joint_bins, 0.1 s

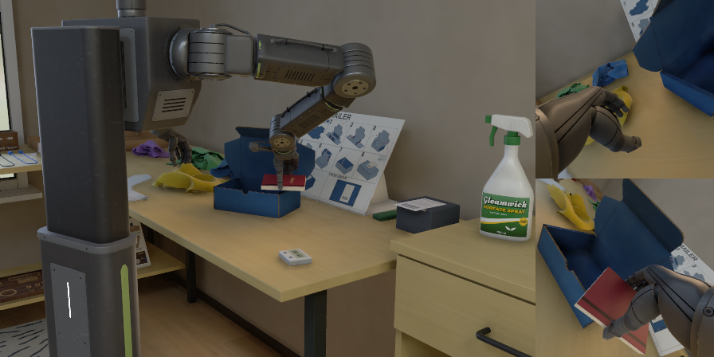R joints 85 48 -124 118 7 -41 90, 478 -116 109, 16 9 -98, 86 47 18, 75, tips 12 -5 105, 18 83 106, 3 83 105, -10 83 102, -24 89 85. L joints 99 66 -135 122 26 -39 96, 460 244 127, 0 -17 -98, -100 -1 0, 45, tips 13 -11 105, 18 -68 105, 3 -68 106, -10 -69 102, -23 -70 92. Torso joints 796. Base. Camera -928 -1033 478, 81 55 -21, 56 -83 0

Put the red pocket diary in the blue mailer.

126 108 135 116 147 111 133 190 128 128 128 128 128 128 128 128 128 128 128 128 128 128 128 128 128 128 128 128 128 128 141 128 128 128 128 128 128 128 128 128 128 128 128 128 128 128 128 128 128 128
